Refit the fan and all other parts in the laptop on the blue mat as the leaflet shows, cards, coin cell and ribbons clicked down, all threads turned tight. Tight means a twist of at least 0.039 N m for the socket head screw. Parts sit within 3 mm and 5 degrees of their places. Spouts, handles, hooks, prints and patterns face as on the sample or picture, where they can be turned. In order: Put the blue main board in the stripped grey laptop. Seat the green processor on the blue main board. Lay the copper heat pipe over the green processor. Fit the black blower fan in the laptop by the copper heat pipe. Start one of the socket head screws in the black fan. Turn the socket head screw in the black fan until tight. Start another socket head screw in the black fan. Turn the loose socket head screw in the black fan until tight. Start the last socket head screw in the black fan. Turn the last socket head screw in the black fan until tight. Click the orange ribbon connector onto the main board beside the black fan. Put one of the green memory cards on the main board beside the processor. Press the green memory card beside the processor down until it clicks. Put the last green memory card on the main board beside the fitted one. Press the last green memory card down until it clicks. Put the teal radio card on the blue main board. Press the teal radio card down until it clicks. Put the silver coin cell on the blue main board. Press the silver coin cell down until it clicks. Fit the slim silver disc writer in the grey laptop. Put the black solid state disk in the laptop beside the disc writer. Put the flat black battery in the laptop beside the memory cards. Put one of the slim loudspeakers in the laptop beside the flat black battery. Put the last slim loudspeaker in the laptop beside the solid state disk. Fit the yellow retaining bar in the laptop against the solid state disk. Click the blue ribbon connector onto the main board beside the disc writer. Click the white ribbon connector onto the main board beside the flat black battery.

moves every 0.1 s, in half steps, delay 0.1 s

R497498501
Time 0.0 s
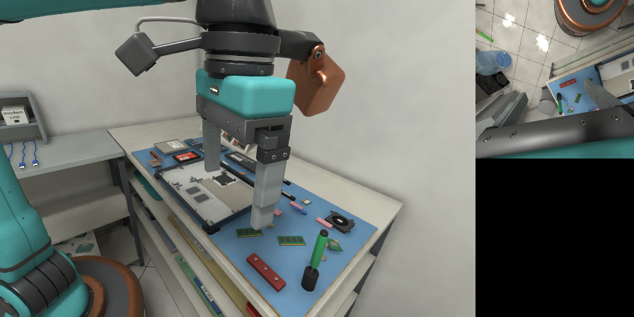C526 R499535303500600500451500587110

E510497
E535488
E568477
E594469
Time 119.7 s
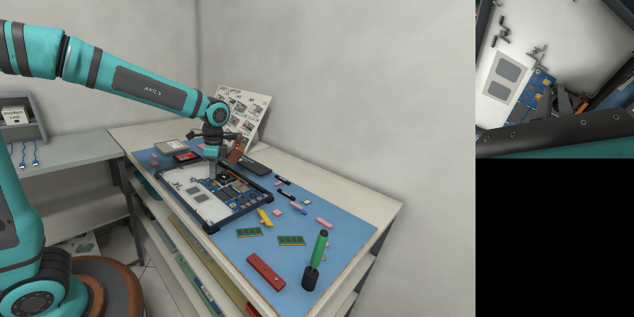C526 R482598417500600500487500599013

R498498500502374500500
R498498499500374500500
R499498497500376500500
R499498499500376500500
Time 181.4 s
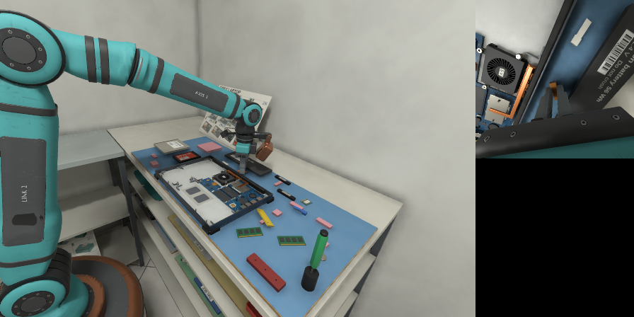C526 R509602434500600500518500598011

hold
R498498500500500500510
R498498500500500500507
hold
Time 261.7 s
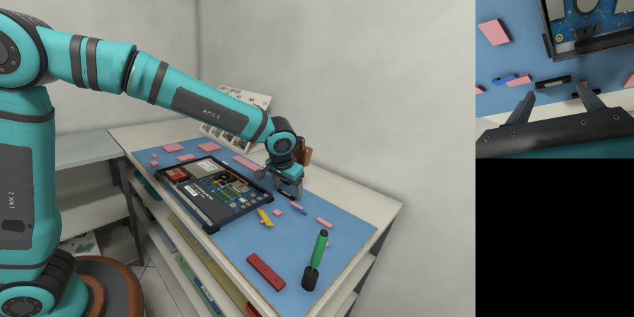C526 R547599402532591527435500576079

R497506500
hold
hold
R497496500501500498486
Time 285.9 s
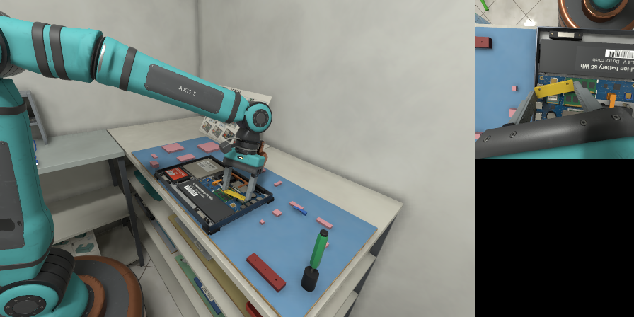C526 R501592384487596476412500548071

R414498556520412497500
R410498556523412501500
R404498560522412505500
R395498564522414506500
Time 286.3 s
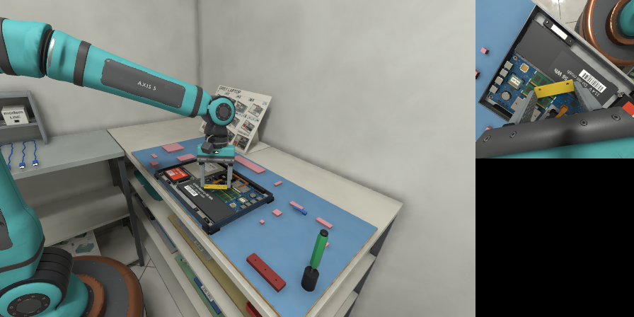C526 R484592395501599485400500492071

R388498567519420508500
R398502559514436508500
R416506550510456507500
R443508534507478505500
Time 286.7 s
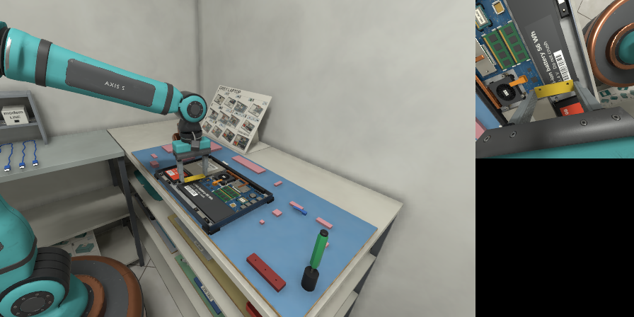C526 R463593408502600498420501440071

R464508520
R482506509
R492504504
hold
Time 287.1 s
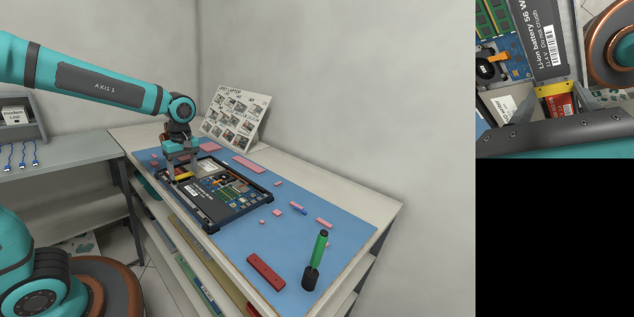C526 R457595412501600500424501435071

hold
hold
R500500500
R500506500498500499500
R498510499
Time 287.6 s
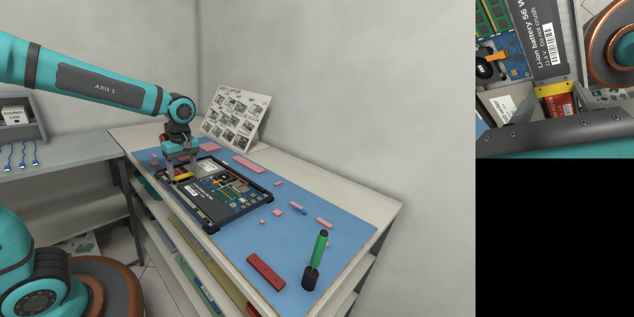C526 R457595412500600500423501436071

R498512499497500500500
R498510499
R498508499498500499500
R498498499500500500500
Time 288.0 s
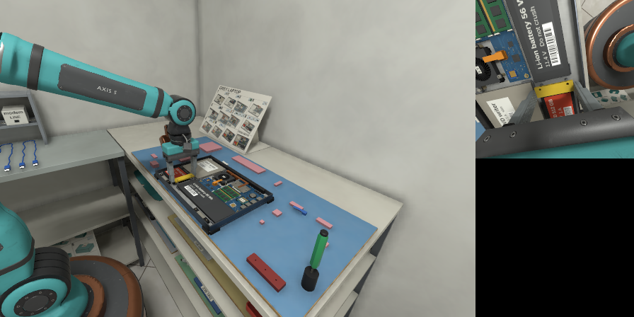C526 R457597412501600499423500436071

R497496500502500501500
hold
hold
hold
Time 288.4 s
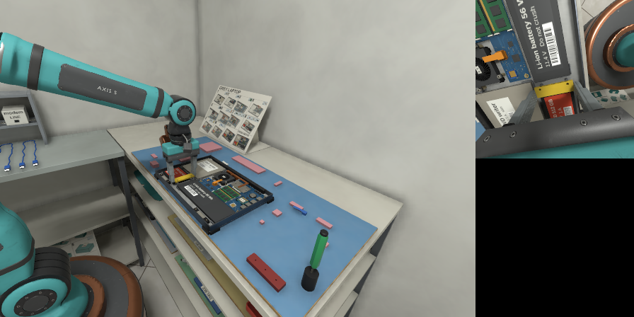C526 R457597412501600499423500436071

hold
R498496499
R498494499
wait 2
R500496497
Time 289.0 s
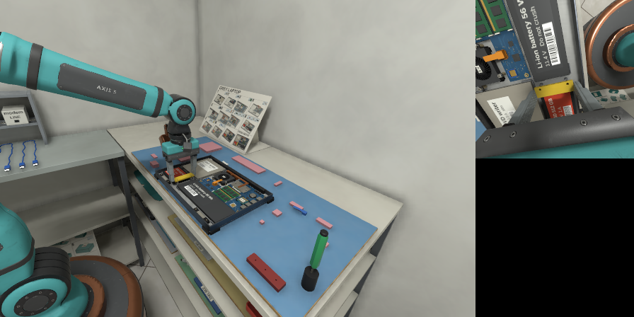C526 R456596412500600499423500436071

hold
hold
hold
hold
R498502499501500498500
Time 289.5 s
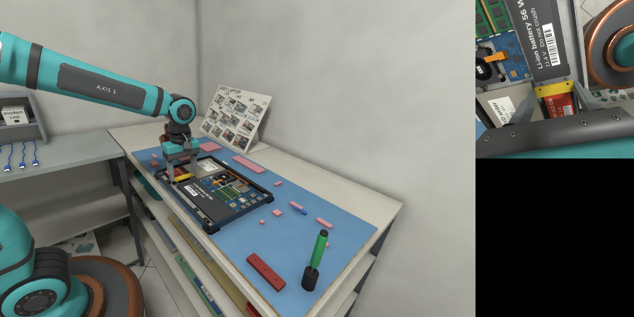C526 R457596412500600499423500436071

R498504499
R498506499
R500506500
R500506500
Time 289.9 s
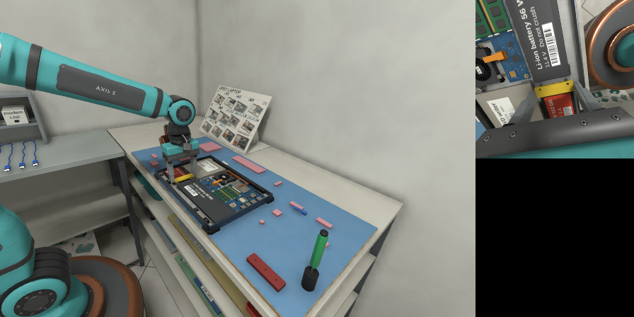C526 R457597412501600500423501436071

R498504499
hold
R498498499500500500510
R498498499500500500505
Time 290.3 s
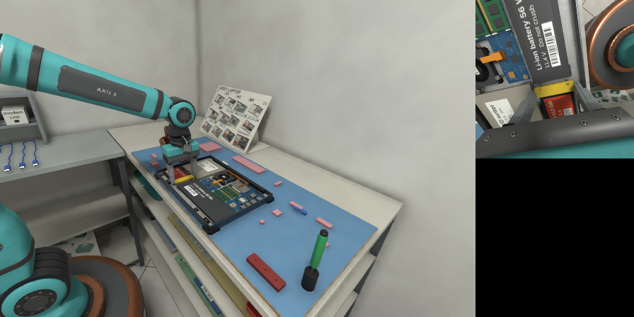C526 R457598412501600500423501436071

hold
hold
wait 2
R500490500
R501482498
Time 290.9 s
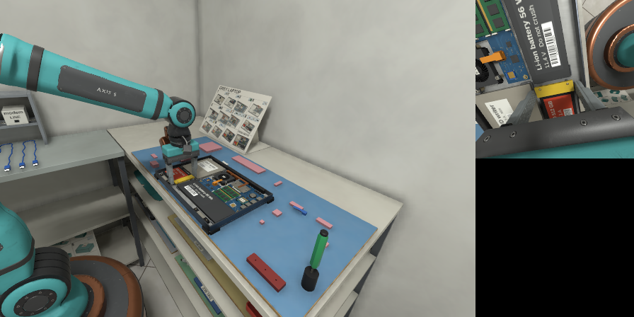C526 R457598411501600499423500436076

R515476494
R533476486500498500460
R567482476500498500460
R597488466500496500460
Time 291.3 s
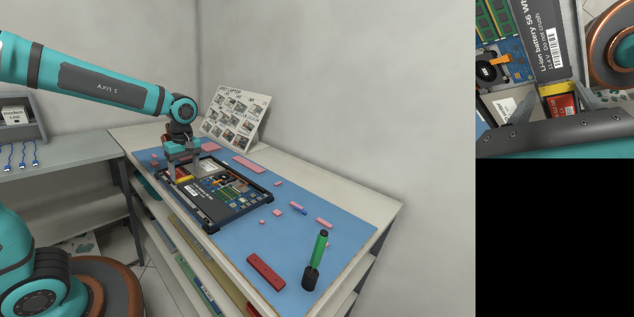C526 R459595411501600500424500435066

R617494458500496500477
R627496454498494499500
R633498452498494499500
R635498452499492499500
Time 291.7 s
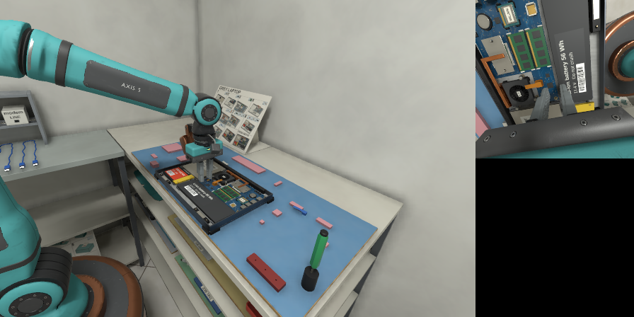C526 R480593404500600500426500433021

R635498453501492499500
R633498452501492499500
R634498451500492497500
R634498453499492499500
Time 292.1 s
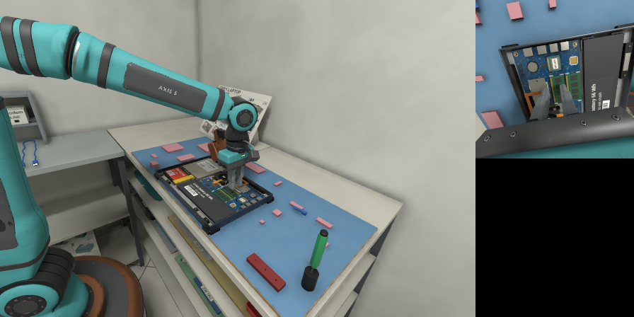C526 R505593395500600501429501430021

R635498455499494499500
R633500453500494500500
R632500453499494499500
R625500456
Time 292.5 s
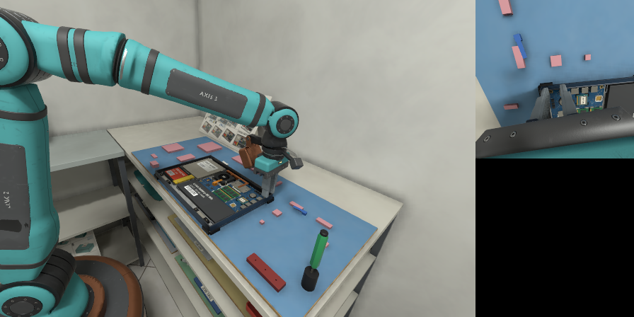C526 R531593386500600500432500426021

R607504463499496499500
R581508471
R551510482
R528510489
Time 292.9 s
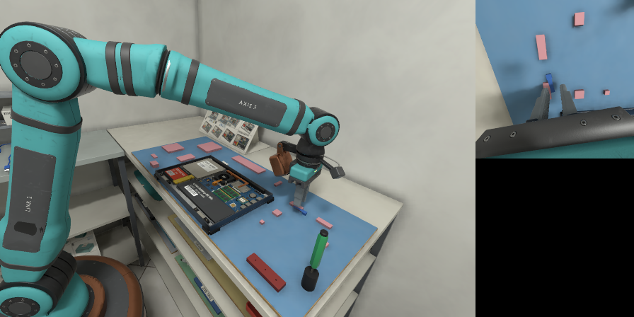C526 R553595378500600500434500425021

R510508496
R503506500
hold
hold
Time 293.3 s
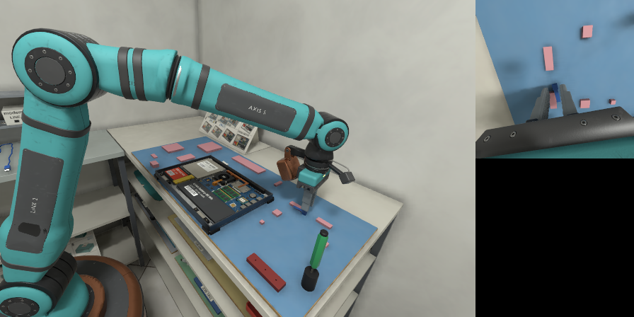C526 R555596377500600500434500425021

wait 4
R497498503
hold
hold
R497496500
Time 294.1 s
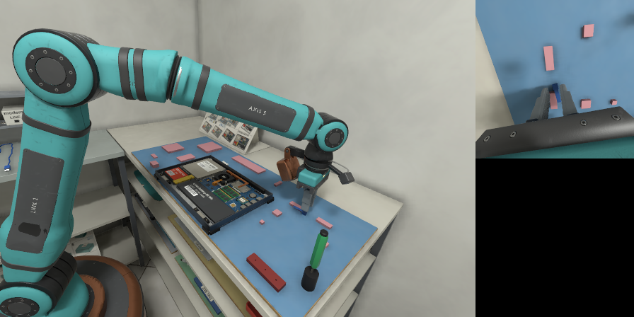C526 R556597377500600500434500425021

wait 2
R497510500
R499522498500498500500
R499526498
R497518500
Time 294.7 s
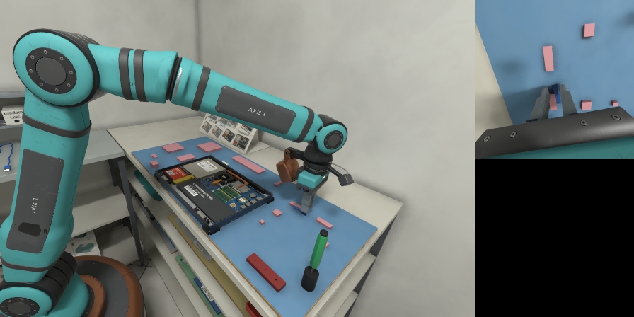C526 R555599377500600500435500424021

R497510500
R497504500
R498502501
hold
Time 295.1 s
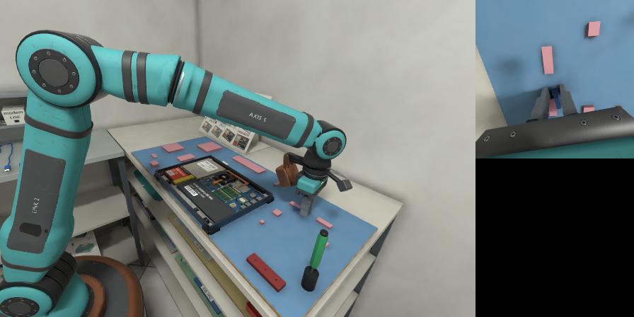C526 R555602377500600500435500424021

R497498503500500500479
R497496500
hold
hold
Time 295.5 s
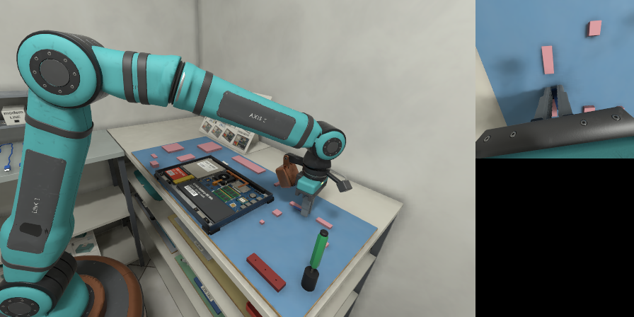C526 R555602377500600500435500424011

hold
hold
R498490501
R496480501
R493466504
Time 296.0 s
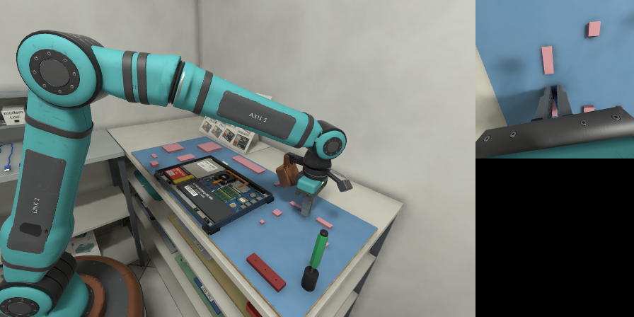C526 R556602377500600500435500424011

R481456508
R453454522500502500500
R421458536500504500500
R393470550500506500500
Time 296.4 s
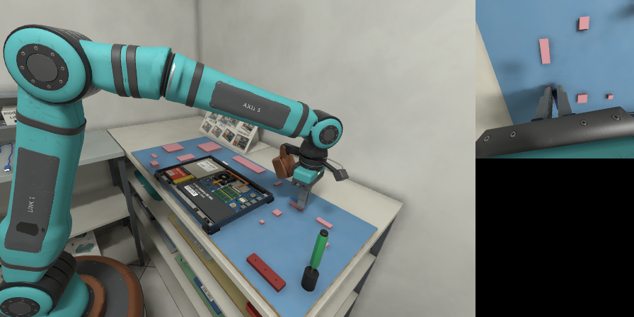C526 R550594380500600500434500425011

R378486559500508500500
R372496561500508500500
R371498561501510501500
R372496560501510501500
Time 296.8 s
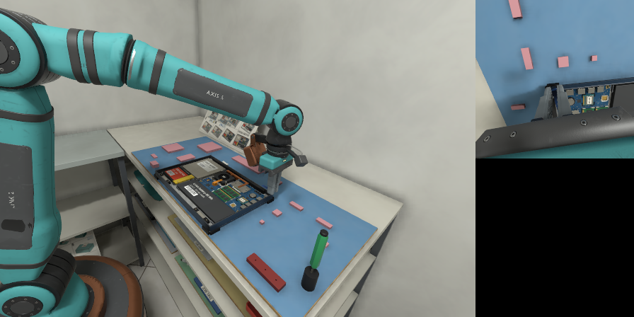C526 R528592390501600499431500428011

R373496559501510501500
R373496560500508500500
R371498559501508501500
R375498558501508501500
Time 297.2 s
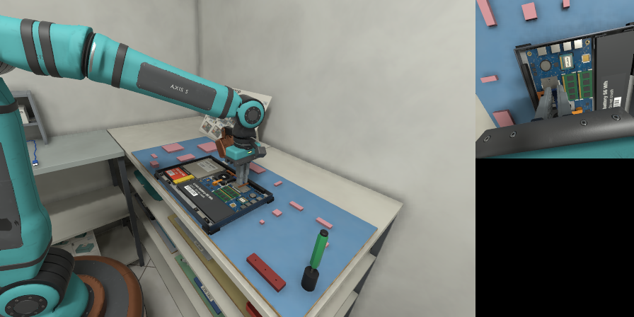C526 R504592401501600499426500432011

R382500555501506501500
R401502546
R423504537502502501500
R449506522
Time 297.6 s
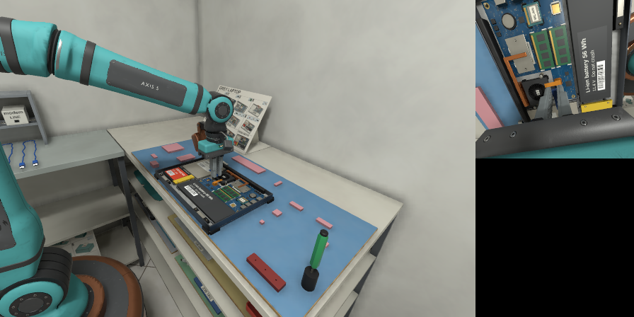C526 R484593411501600500424500435011

R470508514
R485506505
R495504503
R497502500
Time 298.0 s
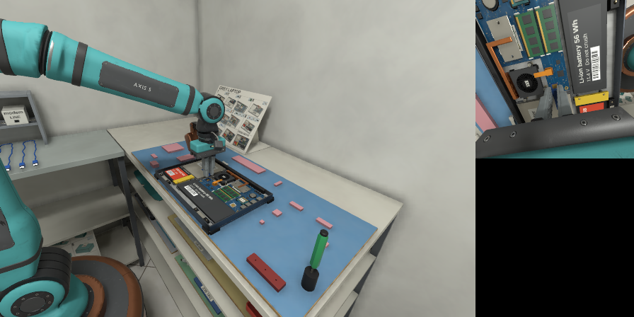C526 R478594414500600500424500435011

hold
hold
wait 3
R500498497
hold
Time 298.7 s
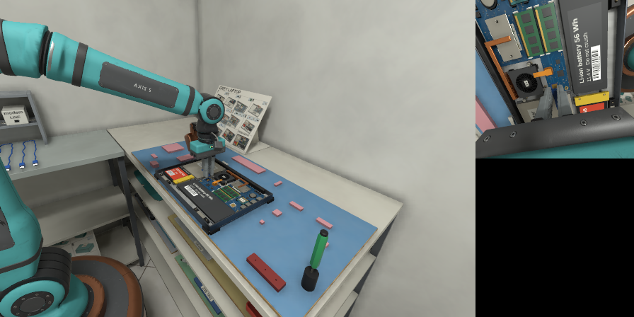C526 R478595414500600500424500435011

hold
hold
R498508499
R500516500
R500520500
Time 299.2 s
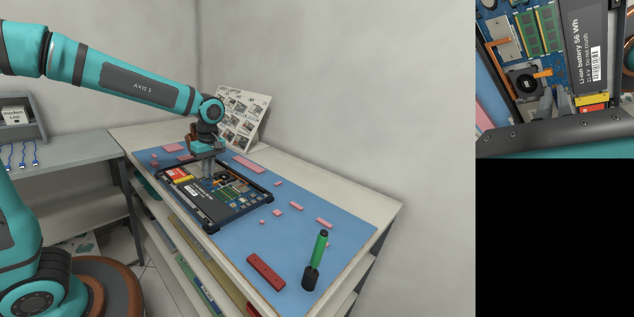C526 R478596414500600500424500435011

R498518499
R498516499
R498514499
R498514499
